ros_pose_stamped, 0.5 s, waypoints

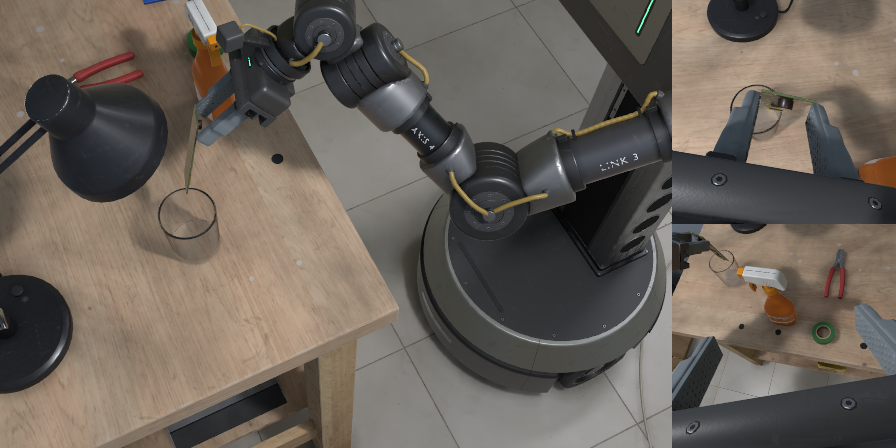R 458 -340 387, 71 28 -64, 37 -93 0, 110. L 689 -52 230, 75 -10 -65, -26 -95 -15, 39. Camera 818 588 1154, -20 -42 -88, -90 44 0
right_pose: {position: {x: 0.4579, y: -0.3395, z: 0.3870}, orientation: {x: -0.890, y: -0.168, z: -0.415, w: 0.081}}
right_gripper: {position: 0.1100}
left_pose: {position: {x: 0.6890, y: -0.0523, z: 0.2299}, orientation: {x: -0.896, y: 0.154, z: -0.416, w: 0.013}}
left_gripper: {position: 0.0391}

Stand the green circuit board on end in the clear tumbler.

right_pose: {position: {x: 0.4580, y: -0.3394, z: 0.3870}, orientation: {x: -0.890, y: -0.168, z: -0.415, w: 0.081}}
left_pose: {position: {x: 0.7130, y: -0.0208, z: 0.2298}, orientation: {x: -0.944, y: -0.001, z: -0.329, w: -0.001}}
left_gripper: {position: 0.0319}
